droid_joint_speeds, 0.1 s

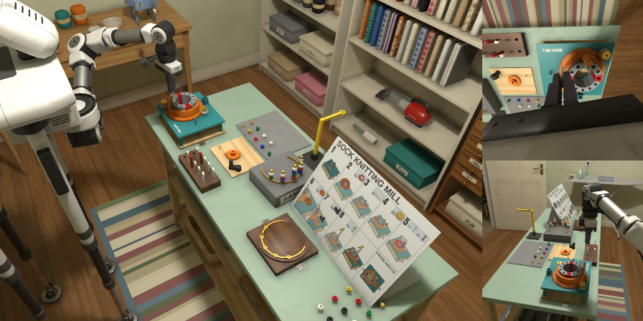R joints -75 107 61 118 60 105 116, 592 68 240, 0 -1 -100, -21 98 -1, 5. Torso joints 547. Base. Camera 179 -1167 1083, 36 62 -69, 86 -50 0

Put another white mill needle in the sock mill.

[-0.14, -0.10, 0.01, -0.29, 0.20, 0.20, 1.77, 1.00, 0.022, 0.000, 0.000, 0.00]
